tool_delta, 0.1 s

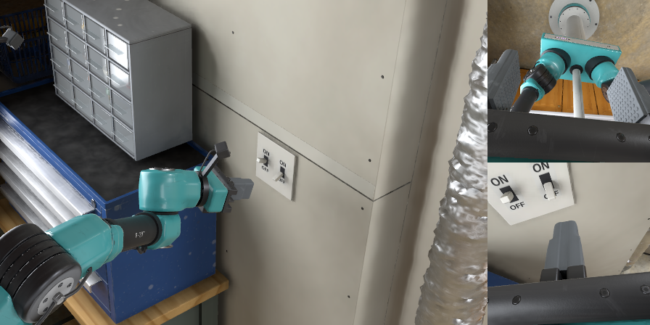R 31 871 1217, 85 28 44, 46 0 -89, 0. L -443 620 1081, 0 100 0, 59 0 -81, 94. Camera 2025, 2 55 83, 100 -3 0

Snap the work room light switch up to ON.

R498494511500505500500 L500500500
